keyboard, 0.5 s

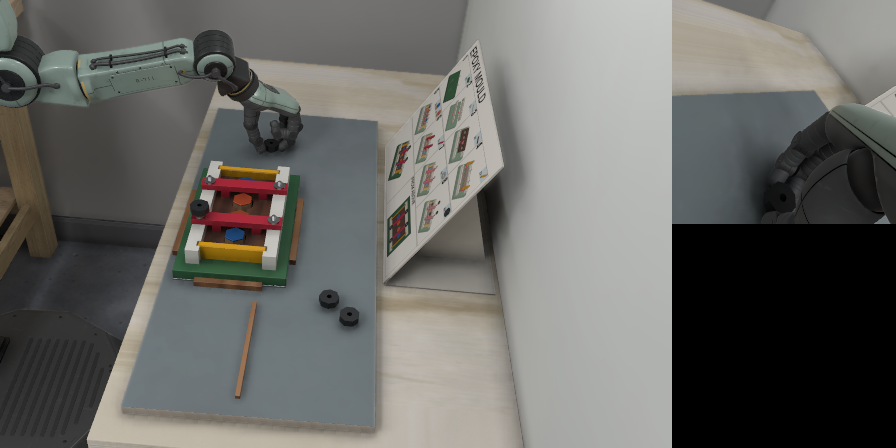R -78 856 1284, 0 100 0, 85 0 52, 24, tips 20 36 148, 31 79 150, 8 78 150, -13 48 76. Base. Camera 892, 4 64 77, 100 -7 0

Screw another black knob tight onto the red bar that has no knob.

> a1 r59 s1 x15 thumb -1 -5 2 index 0 0 1 middle 0 1 0 ring 0 1 -5
